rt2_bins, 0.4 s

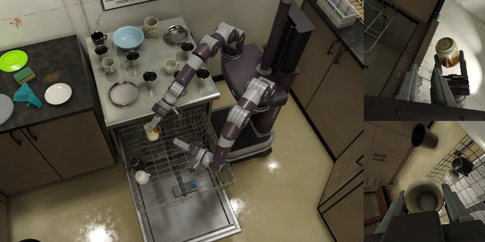R 650 197 890, 69 32 -65, -29 -70 -66, 63. L 544 275 814, 66 -75 4, 23 25 94, 26. Base. Camera 752 1006 2241, -16 -50 -85, -95 31 0

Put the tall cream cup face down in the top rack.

0 128 128 128 128 128 128 111 131 119 151 72 138 137 184 128 128 128
